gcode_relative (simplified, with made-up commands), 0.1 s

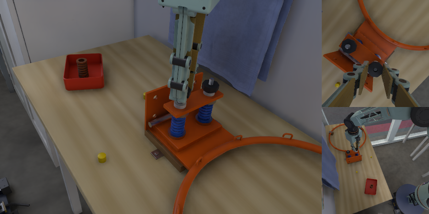R 689 671 176, 0 0 -100, 52 -86 0, 34. Camera 1007 358 465, -61 50 -62, 60 80 5

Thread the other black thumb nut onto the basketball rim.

G91 G1 X0.0 Y0.1 Z-2.4 A0.0 B0.0 C0.0 S28.4
